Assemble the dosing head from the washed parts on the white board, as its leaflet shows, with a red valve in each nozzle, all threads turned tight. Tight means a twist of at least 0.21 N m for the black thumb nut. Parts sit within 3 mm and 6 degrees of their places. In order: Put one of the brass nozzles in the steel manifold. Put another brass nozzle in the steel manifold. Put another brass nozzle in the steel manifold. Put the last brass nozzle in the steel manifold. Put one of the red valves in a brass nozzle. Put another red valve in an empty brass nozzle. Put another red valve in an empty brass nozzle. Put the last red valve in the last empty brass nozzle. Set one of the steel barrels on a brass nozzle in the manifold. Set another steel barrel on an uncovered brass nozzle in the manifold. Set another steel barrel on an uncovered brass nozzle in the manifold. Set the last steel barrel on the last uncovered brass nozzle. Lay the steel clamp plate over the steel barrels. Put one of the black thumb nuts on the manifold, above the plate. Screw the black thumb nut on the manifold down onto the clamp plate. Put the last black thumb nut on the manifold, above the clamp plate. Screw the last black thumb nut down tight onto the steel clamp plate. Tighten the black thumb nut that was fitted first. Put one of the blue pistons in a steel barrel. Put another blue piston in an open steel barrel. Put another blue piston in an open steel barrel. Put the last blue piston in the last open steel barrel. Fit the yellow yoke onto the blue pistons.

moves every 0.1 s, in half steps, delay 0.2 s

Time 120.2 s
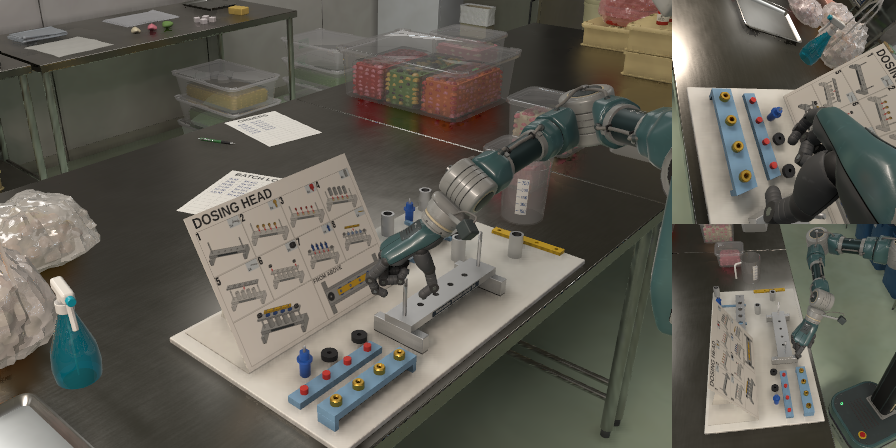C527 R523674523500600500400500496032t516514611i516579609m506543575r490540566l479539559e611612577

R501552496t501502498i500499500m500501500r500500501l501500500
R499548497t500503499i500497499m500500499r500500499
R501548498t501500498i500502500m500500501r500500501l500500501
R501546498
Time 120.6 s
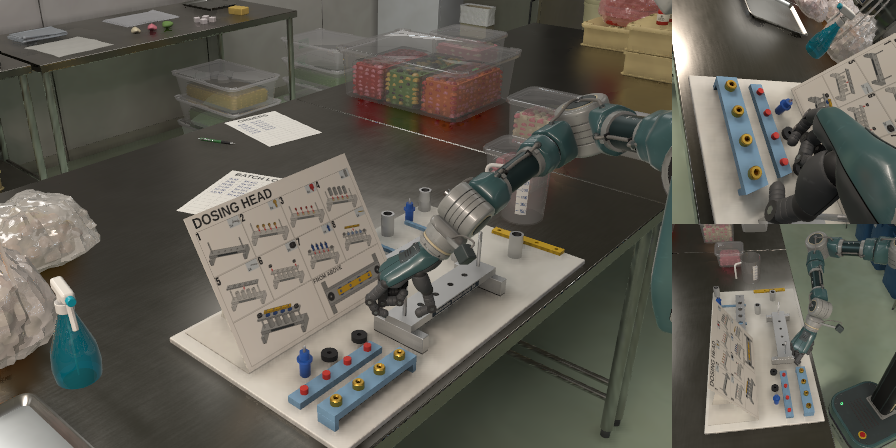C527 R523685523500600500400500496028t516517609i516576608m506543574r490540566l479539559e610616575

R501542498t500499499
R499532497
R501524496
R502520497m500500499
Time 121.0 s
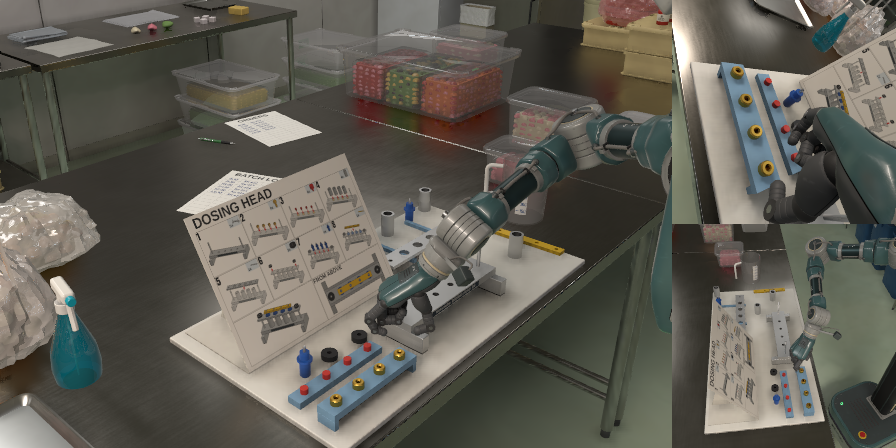C527 R523694524500600500400500496028t516517607i516577607m506543575r490540566l478539560e610621574

R501516498e498504499
R501510498e497498501
hold
hold
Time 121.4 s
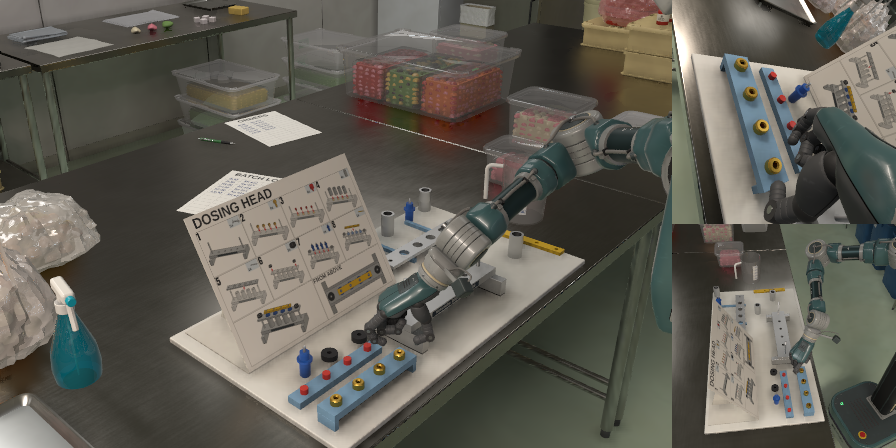C527 R523699524500600500400500496029t516516607i516577607m506543574r490540566l478539560e610623573

R500506500t500502500i500497500
R499516502t500505500i500495500
R497522501t501505500
R498524499t501504500i501495500
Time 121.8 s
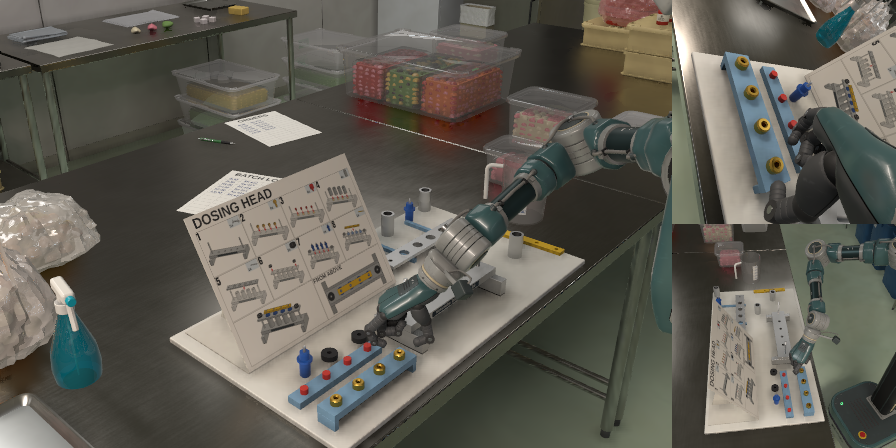C527 R523700524500600500400500496028t516517607i516577607m506543574r490540566l478539560e609623573

R501518496i501495500
R502512497t500502499i500495500
Ri500495500
Rt500503500i500495500
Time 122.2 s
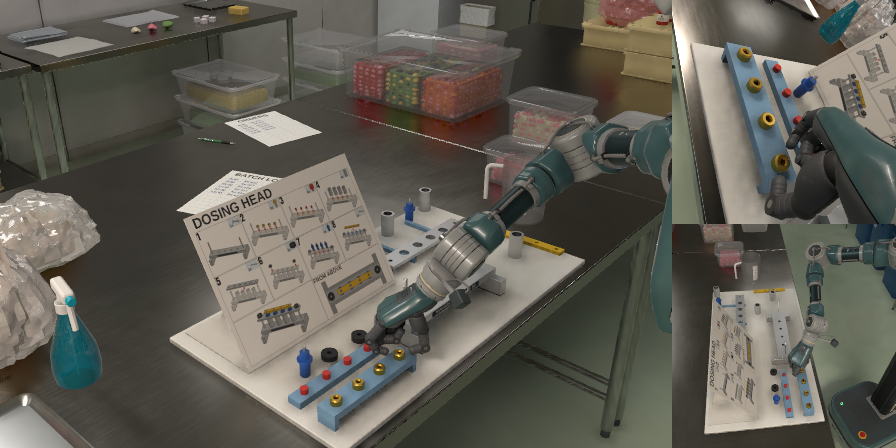C527 R523705524500600500400500496020t517522607i517570607m506543574r490540566l478539560e609625572

Rt501503500i501495500
Rt501504500i501495500
Rt501504500i501495500
Rt500504500i500495500
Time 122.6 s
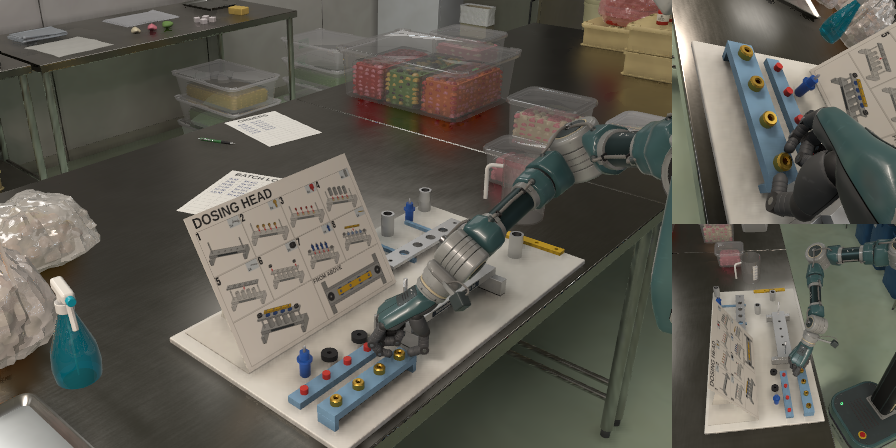C527 R523705524500600500400500496014t517525606i518565608m506543574r490540566l478539560e609626572

Rt500504500i500495500
Rt500500499i500499499
R501500498t500503498i501496497m500500498r500500498l501500498
R501498498t501506497i502493495m500500497r500500497
R501482498m500500497l501500497
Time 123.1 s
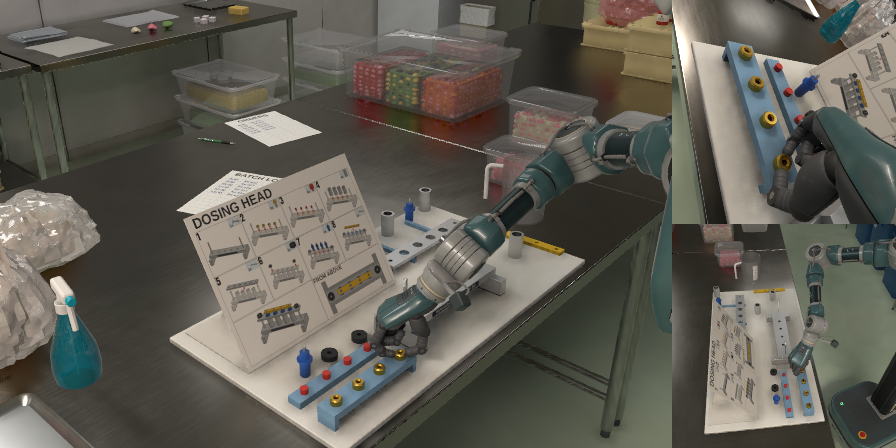C527 R523705524500600500400500496008t517529607i518560609m506543574r490540566l478539560e609626572

R501464498t500507497i501491496m500500497r500500497l501500497
R499450497m500500497r500500497
R503446499m500500497r500500497l501500498
R517452514m500500497r500500497l500500498
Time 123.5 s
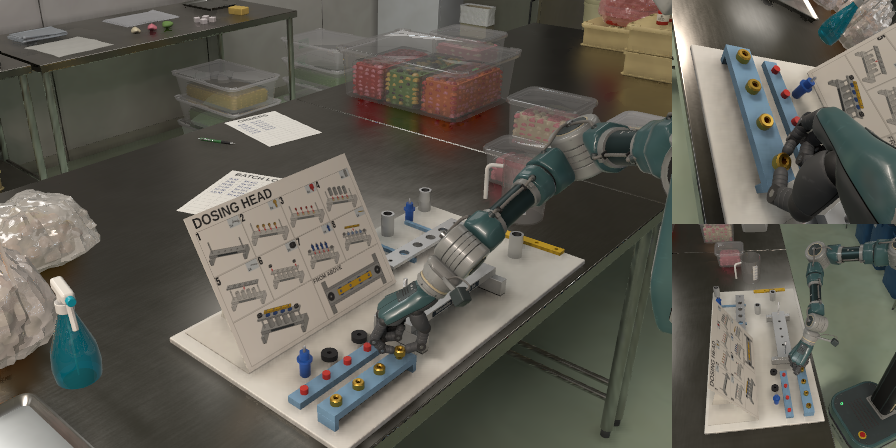C527 R523702524500600500400500496007t518530606i518561608m506543570r490540563l479539557e609624573

R536462532500498500500
R560474554m500500497r500501497l500500498e576458523
R574482568500496500500e595452522
R580488577e602452514
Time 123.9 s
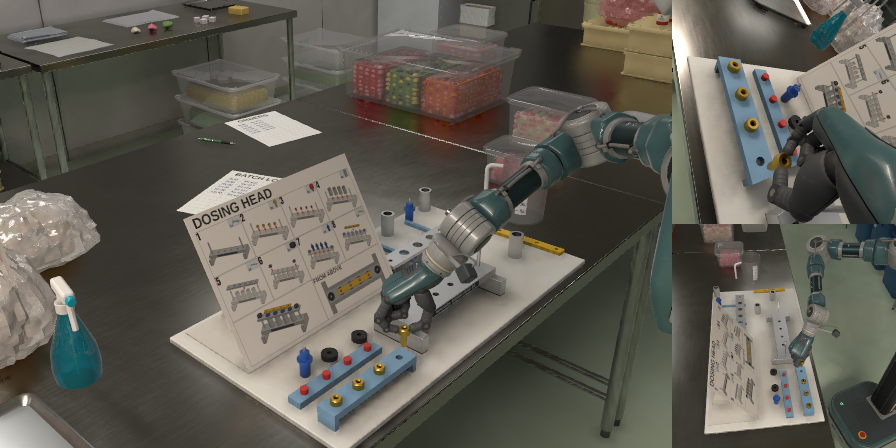C527 R526693527500600500400500495006t518531607i518561608m506543567r490540560l479539554e614619576

R577490582500496500500m500501498r500501498l500501499
R572492586500496500500
R565492593500496500500
R557492597500494500500m500501499r499501499l500501499
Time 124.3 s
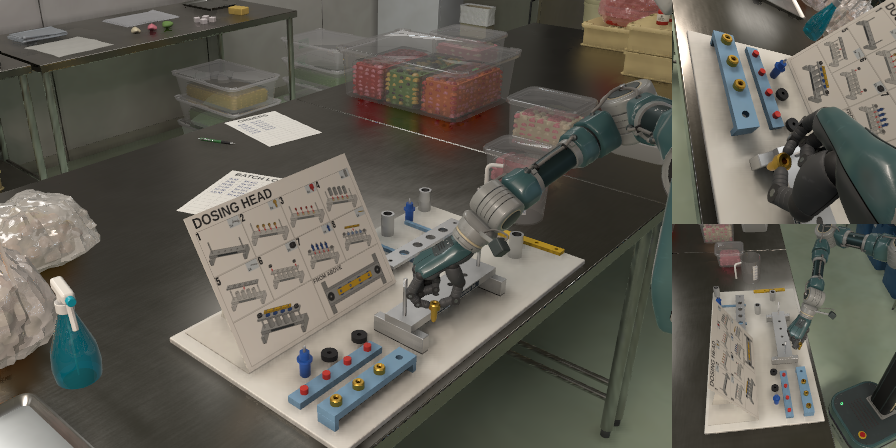C527 R541690543500600500400500493007t518531607i518561608m506544564r490541558l479539553e634609579

R548490603
R538492607500496500500
R532492605501496498500
R528496597501496498500
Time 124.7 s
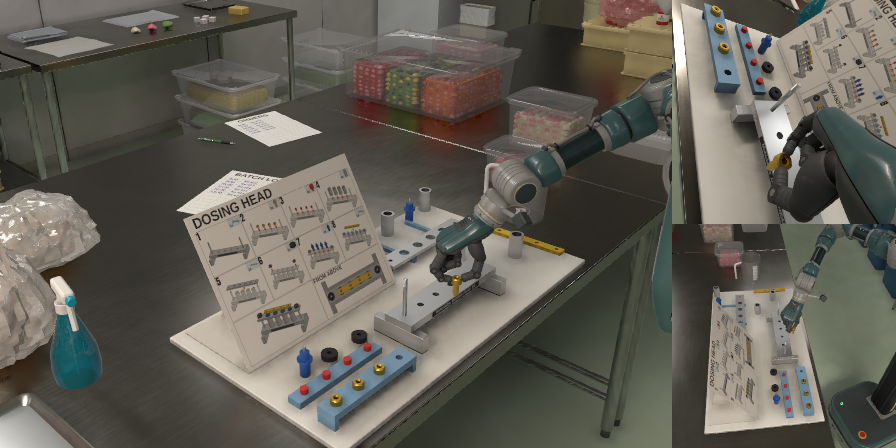C527 R553688563499600500401499490007t518531607i518561608m506545562r490542556l478541551e650603577

R525502583500496500500
R517512553
R509518526
R502514504
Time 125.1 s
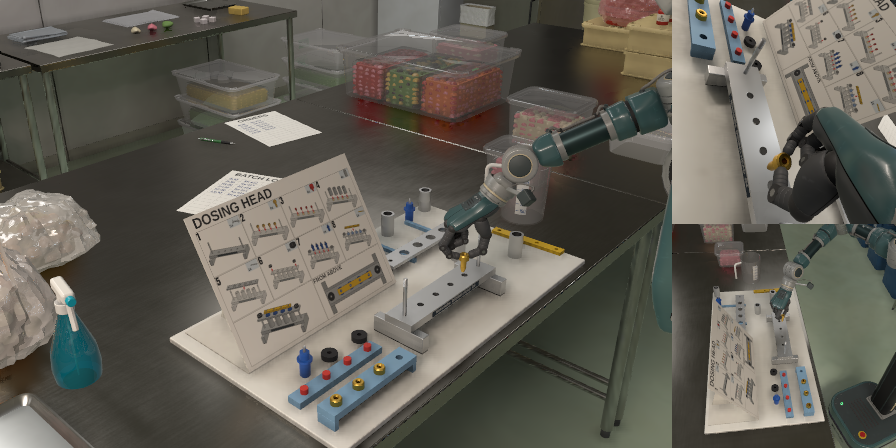C527 R559688584500600500401500488007t518531607i518561608m506545562r490542556l478541551e655601576

hold
R501498496
hold
hold
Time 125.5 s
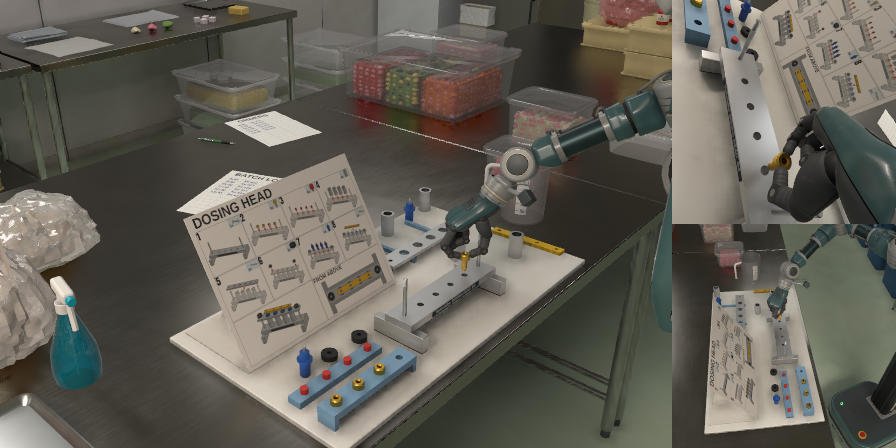C527 R560691588500600500401500487007t518531607i518561608m506545562r490542556l478541551e654602576

R501502496501500498500
R501508496
R502510497501500498500
R501510498501500498500
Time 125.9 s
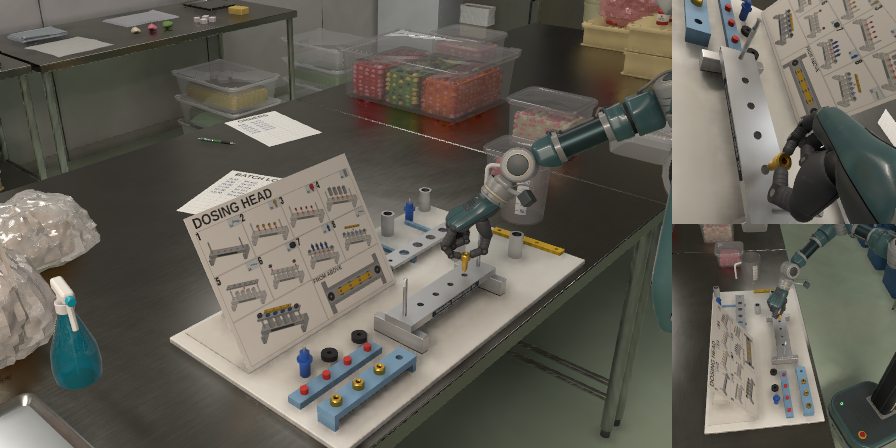C527 R561691588500600500401500487007t518531607i518561608m506545562r490542556l478541551e654602576

R501510498
R502510497
R502510497t499505497i502490495r500501500l500501500
R501510496
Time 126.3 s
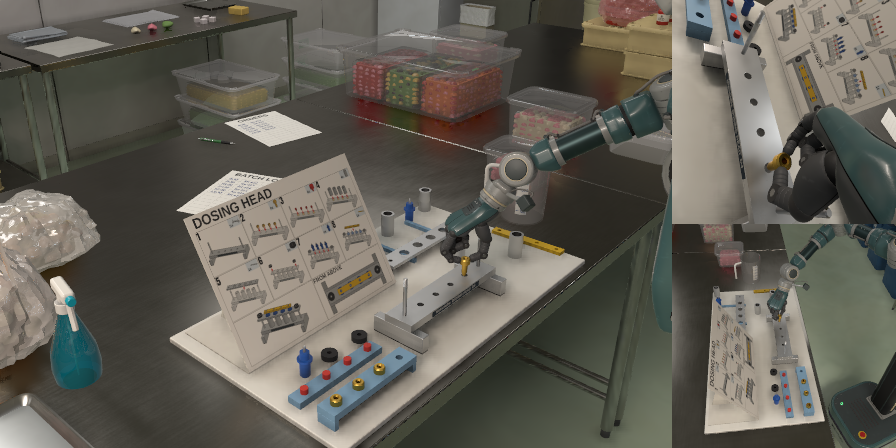C527 R561694588501600501401501487007t518531607i518561608m506545562r490542556l478541551e652603576

R501510496
R499510497
R499508497
R501508496
